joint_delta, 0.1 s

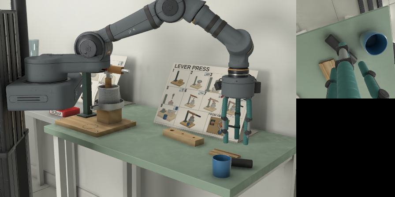R joints -8 24 57 69 -19 62 -11, 669 -114 100, 1 -4 -100, -34 -94 3, 54. Torso joints 801. Base. Camera 327 -1242 484, 5 97 -22, 100 -5 0

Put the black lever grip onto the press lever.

R516491546477523484480500 B500500500
